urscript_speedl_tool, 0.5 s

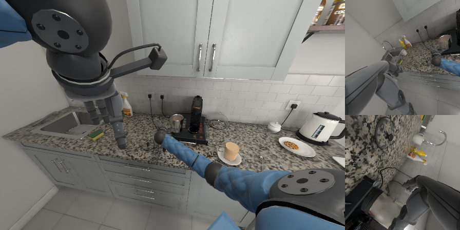R -24 473 661, 62 27 74, -78 9 62, 96, tips 17 -13 122, 29 105 124, 6 107 125, -18 107 121. L -137 164 223, 0 100 0, 56 0 -83, 96, tips 17 13 122, 29 -106 124, 6 -107 125, -18 -107 121. Camera 1551, 0 50 87, 100 0 0

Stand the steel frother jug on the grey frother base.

speedl(in_tool([-0.008, -0.001, -0.038, 0.01, -0.02, 0.00]), a=5) # right
rq_move(0) # right
set_thumb([0.000, 0.000, 0.000]) # right
set_index([0.000, 0.000, 0.000]) # right
set_middle([0.000, 0.000, 0.000]) # right
set_ring([0.000, 0.000, 0.000]) # right
speedl(in_tool([0.000, 0.000, 0.000, 0.00, 0.00, 0.00]), a=5) # left
rq_move(0) # left
set_thumb([0.000, 0.000, 0.000]) # left
set_index([0.000, 0.000, 0.000]) # left
set_middle([0.000, 0.000, 0.000]) # left
set_ring([0.000, 0.000, 0.000]) # left
